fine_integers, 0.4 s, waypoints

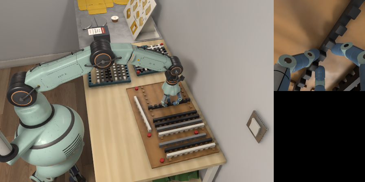R -511 -475 36, 0 0 -100, -73 68 0, 28, tips 0 -8 148, 25 15 147, -24 15 146. Base. Camera -852 399 1073, 37 -59 -72, -85 -53 0
-51126,-47458,3578,12508,-28795,-7,2778,0,-826,14770,2457,1524,14702,-2410,1520,14648,0,0,0

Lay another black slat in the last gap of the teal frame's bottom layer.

-51126,-47458,4978,12514,-28797,-15,1310,0,50,14285,2075,785,14492,-2012,1018,14474,39,37,-1
